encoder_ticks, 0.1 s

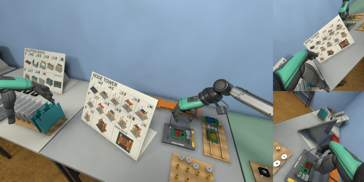R joints 64 46 -69 78 103 -63 -58, 529 -168 144, 0 2 -100, 20 98 2, 28, tips 15 25 124, 24 68 125, 6 68 125, -10 40 66, -22 39 60. L joints 56 108 -51 122 109 -51 -14, 384 372 314, 0 0 -100, -88 47 0, 96, tips 15 12 123, 21 -106 124, 4 -106 125, -13 -107 122, -28 -104 102. Torso joints 339. Base. Head 5 34. Camera 107 8 611, 80 7 -59, 9 -100 0
2781,2572,1265,2937,3222,1326,1386,28,15,25,124,24,68,125,6,68,125,-10,40,66,-22,39,60,2690,3278,1463,3440,3290,1463,1892,96,15,12,123,21,-106,124,4,-106,125,-13,-107,122,-28,-104,102,339,0,0,2048,2104,2436

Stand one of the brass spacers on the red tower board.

2742,2627,1270,3040,3218,1349,1398,26,15,27,124,24,66,125,6,66,125,-10,40,65,-22,39,59,2690,3279,1462,3440,3290,1463,1892,96,15,12,123,21,-106,124,4,-106,125,-13,-107,122,-28,-104,102,339,0,0,2048,2104,2436
